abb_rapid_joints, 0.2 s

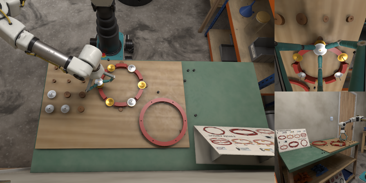R joints 112 23 -114 97 -78 71 98, 509 0 39, 0 0 -100, -87 49 0, 35, tips 0 -23 166, 22 11 167, -22 12 167. Torso joints 255. Base. Camera 898 151 1020, -33 5 -94, 0 100 6
MoveAbsJ [111.9,23.1,-114.1,96.5,-78.1,70.9,98.1], vmax, fine, tool0;
g_MoveTo 35.5;
Set_thumb [0.0,-23.2,165.6];
Set_index [21.6,11.5,166.8];
Set_middle [-21.7,11.8,166.9];
Set_torso [254.8];
Set_base [0.0,0.0,0.0];

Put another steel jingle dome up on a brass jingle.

MoveAbsJ [111.3,22.8,-114.3,96.3,-78.6,70.4,98.3], vmax, fine, tool0;
g_MoveTo 20.7;
Set_thumb [0.0,-22.1,165.2];
Set_index [17.7,9.9,164.9];
Set_middle [-17.7,9.9,165.4];
Set_base [0.0,0.1,0.0];
